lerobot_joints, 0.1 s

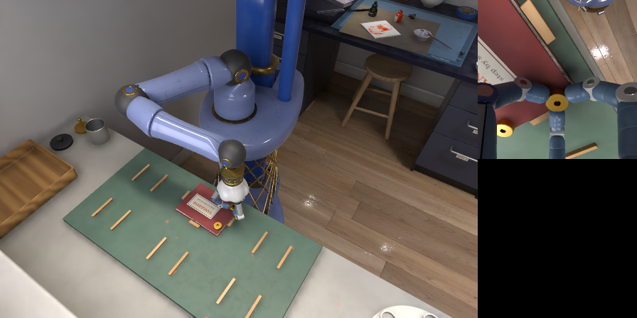R joints 44 87 85 129 89 -84 165, 391 114 31, -1 1 -100, -18 98 1, 20, tips 0 -18 131, 16 8 132, -16 9 132. Torso joints 522. Base. Camera 965 325 949, -63 -21 -75, -33 95 0
{"j1.pos": 43.6, "j2.pos": 87.3, "j3.pos": 84.8, "j4.pos": 128.7, "j5.pos": 89.4, "j6.pos": -83.8, "j7.pos": 164.8, "grip.pos": 14, "thumb_x.pos": 0.0, "thumb_y.pos": -18.1, "thumb_z.pos": 131.3, "index_x.pos": 16.0, "index_y.pos": 8.5, "index_z.pos": 131.7, "middle_x.pos": -15.7, "middle_y.pos": 8.7, "middle_z.pos": 131.5, "t1.pos": 522.4, "forward.pos": 0.0, "left.pos": 0.0, "turn_left.pos": 0.0}

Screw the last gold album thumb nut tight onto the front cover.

{"j1.pos": 43.7, "j2.pos": 87.2, "j3.pos": 85.3, "j4.pos": 128.9, "j5.pos": 89.5, "j6.pos": -84.0, "j7.pos": 142.0, "grip.pos": 16, "thumb_x.pos": 0.0, "thumb_y.pos": -20.1, "thumb_z.pos": 131.3, "index_x.pos": 17.0, "index_y.pos": 9.5, "index_z.pos": 131.7, "middle_x.pos": -17.7, "middle_y.pos": 9.7, "middle_z.pos": 131.5, "t1.pos": 522.5, "forward.pos": 0.1, "left.pos": 0.2, "turn_left.pos": 0.0}
